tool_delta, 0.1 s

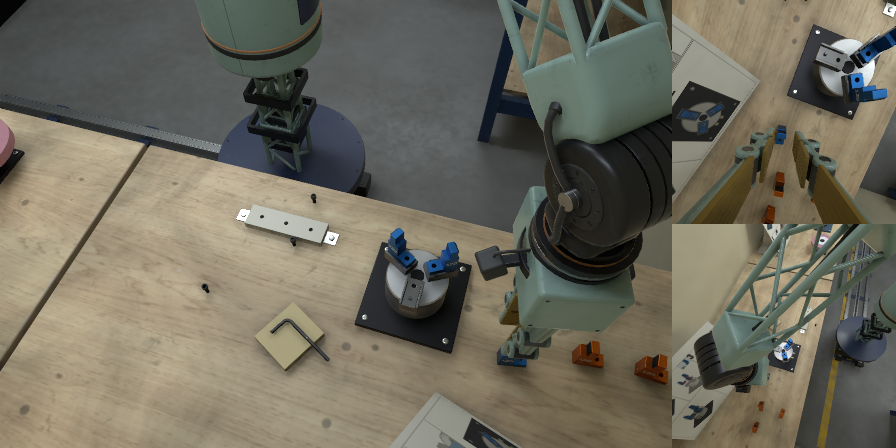R 194 669 247, -1 100 2, 11 -2 99, 30. Camera 778, -5 85 53, 100 6 0

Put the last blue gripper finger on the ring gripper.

R495495506502499501500
